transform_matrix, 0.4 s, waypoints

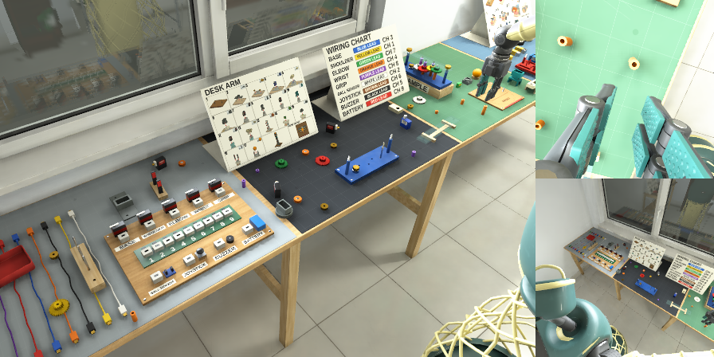R 836 -501 118, 0 1 -100, -97 -23 0, 29. Base. Camera -223 904 1017, 69 -30 -66, -40 -92 0
matrix: 0.232 -0.973 -0.001 0.836 -0.973 -0.232 0.009 -0.501 -0.009 -0.001 -1.000 0.118; gripper: 0.029
base: 0.000 0.000 0.000

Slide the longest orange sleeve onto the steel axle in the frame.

matrix: 0.225 -0.974 0.006 0.840 -0.974 -0.225 0.007 -0.523 -0.005 -0.008 -1.000 0.074
